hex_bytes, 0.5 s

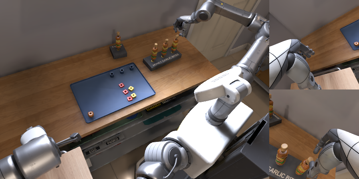R 326 774 1023, -11 99 -7, -53 0 85, 12, tips 16 31 122, 18 71 124, 7 47 80, -11 44 71. L -239 642 224, 0 100 0, 69 0 -72, 104, tips 9 10 133, 25 -112 135, 6 -113 135, -11 -113 131. Camera 967, 5 80 59, 100 -6 0

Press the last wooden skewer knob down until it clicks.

7FE7FF827800800800FFF80B85D80080D7A7802800800800800800800800800800800800800000800800800800800800800800800800800800
